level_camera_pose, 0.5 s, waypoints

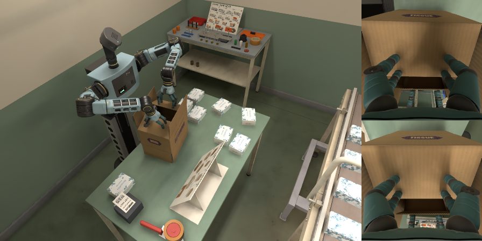R -212 1041 1001, 12 96 26, -92 0 40, 85, tips 19 -50 131, 19 51 131, -19 50 131, -19 -51 131. L -154 1034 1167, -11 96 -26, 92 0 -40, 85, tips 19 50 131, 19 -50 131, -19 -51 131, -19 50 131. Base. Camera 1338, -4 72 70, 100 6 0
R447760500512596526408500540085t500500500i500500500m500500500r500500500 L462759542489596474592500460085t500500500i500500500m500500500r500500500 B500500500

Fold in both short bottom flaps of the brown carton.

R447770505506599515407500536085m500501500r500501500 L462770536495599485593499463085m500501500
